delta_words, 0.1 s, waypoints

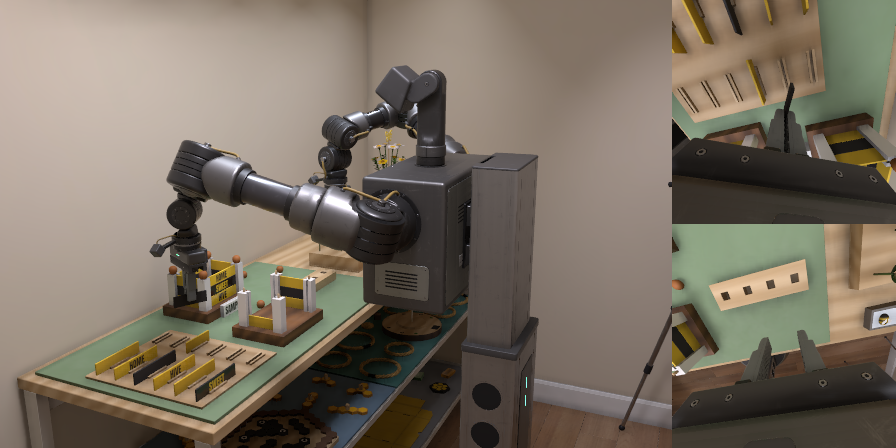R -9 537 2003, 0 100 0, 46 0 89, 37. L -364 599 1636, -1 100 0, -57 0 82, 3. Base. Camera 727, 0 25 97, 100 2 0

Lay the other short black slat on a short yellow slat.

R right 0 ccw 1 L right 67 up 35 away 2 cw 24 close 3 B500500500
